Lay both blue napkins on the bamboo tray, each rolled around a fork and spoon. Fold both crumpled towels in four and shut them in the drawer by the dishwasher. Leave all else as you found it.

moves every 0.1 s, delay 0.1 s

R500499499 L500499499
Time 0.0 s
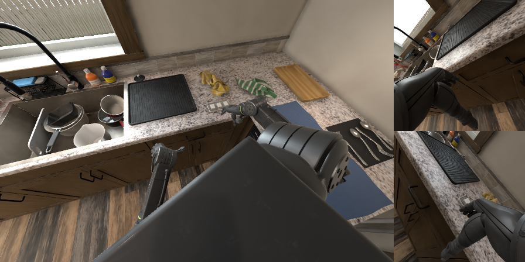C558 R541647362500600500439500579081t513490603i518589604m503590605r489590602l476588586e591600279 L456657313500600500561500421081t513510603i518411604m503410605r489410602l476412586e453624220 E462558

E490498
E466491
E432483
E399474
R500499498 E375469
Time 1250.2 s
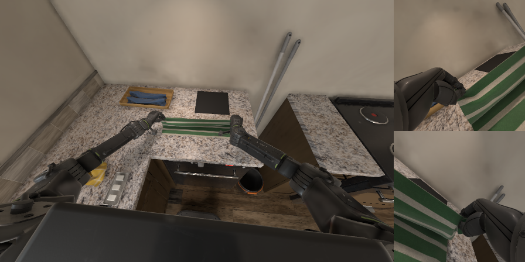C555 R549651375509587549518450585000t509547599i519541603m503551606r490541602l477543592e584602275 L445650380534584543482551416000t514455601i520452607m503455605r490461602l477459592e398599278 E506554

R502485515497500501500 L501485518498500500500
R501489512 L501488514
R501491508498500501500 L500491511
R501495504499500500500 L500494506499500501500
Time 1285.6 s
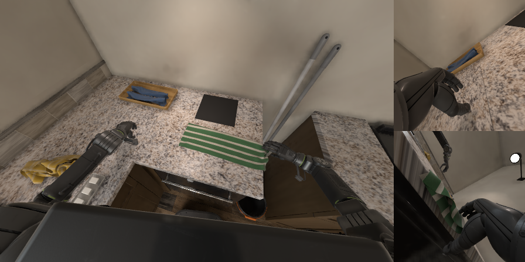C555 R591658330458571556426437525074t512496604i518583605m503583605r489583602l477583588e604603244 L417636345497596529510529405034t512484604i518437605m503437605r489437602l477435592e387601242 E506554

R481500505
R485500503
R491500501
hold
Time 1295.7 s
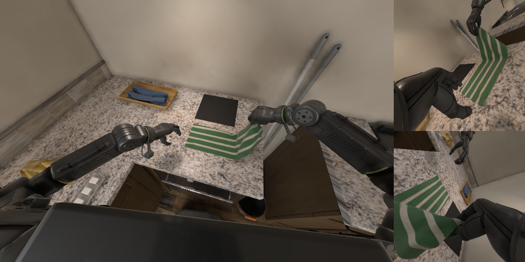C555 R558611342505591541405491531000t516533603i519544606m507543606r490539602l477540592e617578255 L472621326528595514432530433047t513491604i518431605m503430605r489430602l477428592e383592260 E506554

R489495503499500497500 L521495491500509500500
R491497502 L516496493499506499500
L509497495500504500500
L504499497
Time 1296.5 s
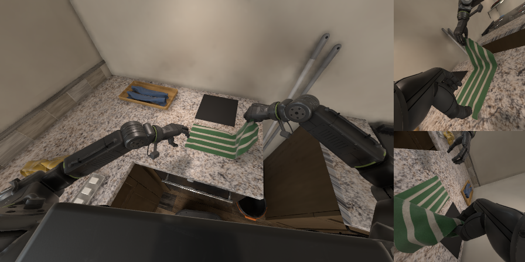C555 R554610343508591540405495531000t516533603i519544606m507543606r490539602l477540592e615579259 L480620323529595510425529441048t513491604i518431605m503430605r489430602l477428592e387595266 E506554

hold
hold
hold
hold
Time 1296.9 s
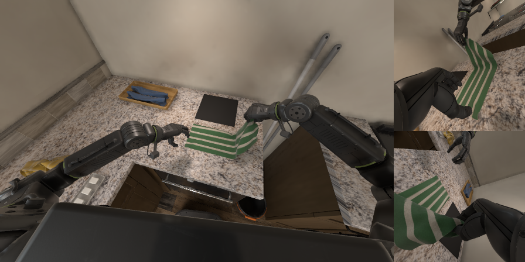C555 R554610343508591540405495531000t516533603i519544606m507543606r490539602l477540592e615579259 L480620323529595510425529441048t513491604i518431605m503430605r489430602l477428592e387595266 E506554

hold
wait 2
R490497503500500499500 L496500499
R480496508499500498500 L492500499
R464495515499500496500e478507534 L486500500
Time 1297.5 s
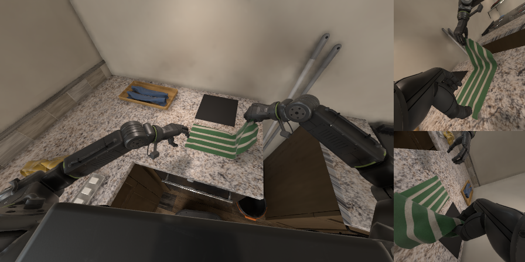C555 R554610343508591540405495531000t516533603i519544606m507543606r490539602l477540592e614579260 L480620323529595510425529441048t513491604i518431605m503430605r489430602l477428592e387595266 E506554

R453497520499501495500 L482500501
R446502522499500495500 L481500502
R444508522499500495500 L482500503
R445514520499500495500 L484499504
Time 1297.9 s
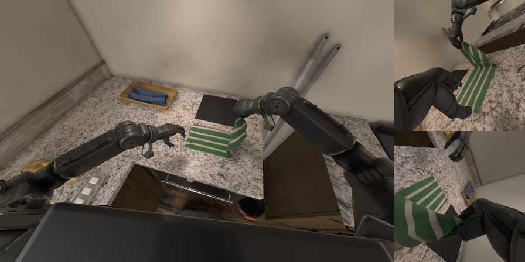C555 R541609349513591539405500531000t516533603i519544606m507543606r490539602l477540592e605582272 L475620324529595510425529441048t513491604i518431605m503430605r489430602l477428592e383591264 E506554

R446520519499500495500 L484499504
R449527518499500495500 L484499503
R452533517499500496500 L484500503
R456539515499500496500 L484500503
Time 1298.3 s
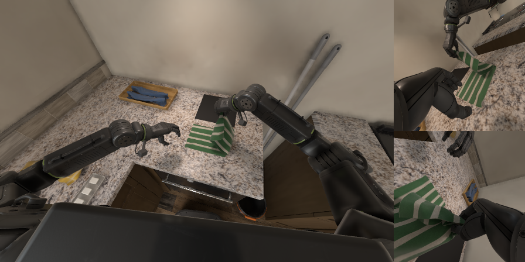C555 R523616356518591537405506531000t516533603i519544606m507543606r490539602l477540592e590586284 L470620325529595510425529441048t513491604i518431605m503430605r489430602l477428592e380586262 E506554

R461542513499500497500 L484500504
R467543510500500497500 L485499504
R473541508 L487499503
R481534505 L489499502
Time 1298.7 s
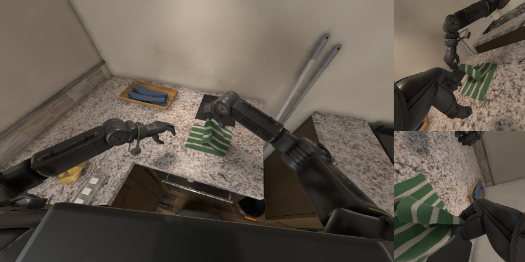C555 R510629362522591535406511531000t516533603i519544606m507543606r490539602l477540592e576591290 L464620327529595510425529441048t513491604i518431605m503430605r489430602l477428592e378581261 E506554

R488526503501500499500 L492499501
R494516501
R498508500500500500500
hold
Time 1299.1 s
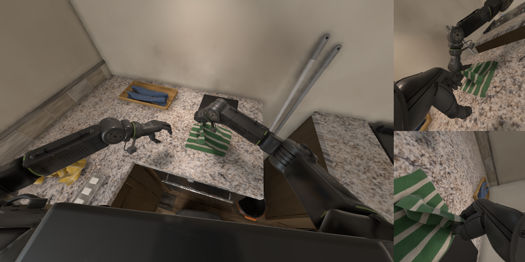C555 R504639363524591535406512531000t516533603i519544606m507543606r490539602l477540592e569594290 L461620328529595510425529441048t513491604i518431605m503430605r489430602l477428592e376578260 E506554

L501499499
R501499498
hold
hold
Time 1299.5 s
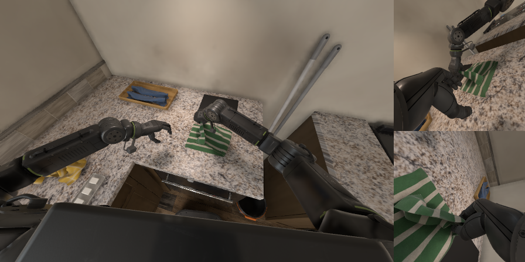C555 R504639364523591535406512531000t516533603i519544606m507543606r490539602l477540592e569594290 L461620328529595510425529441048t513491604i518431605m503430605r489430602l477428592e376578260 E506554

hold
hold
R502499499 L502499498
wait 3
L501499499
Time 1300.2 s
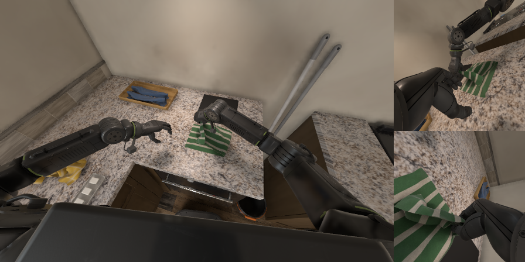C555 R504639364523591535406512531000t516533603i519544606m507543606r490539602l477540592e569594290 L461620328529595510425529441048t513491604i518431605m503430605r489430602l477428592e376578260 E506554

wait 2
R499502499499500498500
R498505500499500495500
R495509501497500491500
R492511501496500488500
R491512502496500486500
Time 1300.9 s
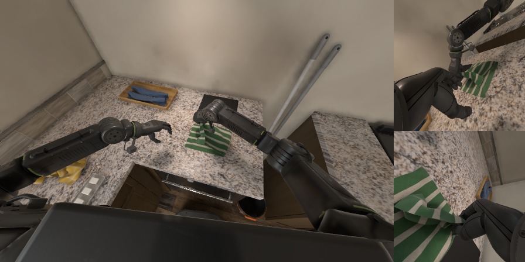C555 R503641364527590534406517531000t516533603i519544606m507543606r490539602l477540592e566594291 L461620328529595510425529441048t513491604i518431605m503430605r489430602l477428592e376578260 E506554

R492512501496500485500
R493512501496500485500
R493511501495500485500
R493511501495500486500
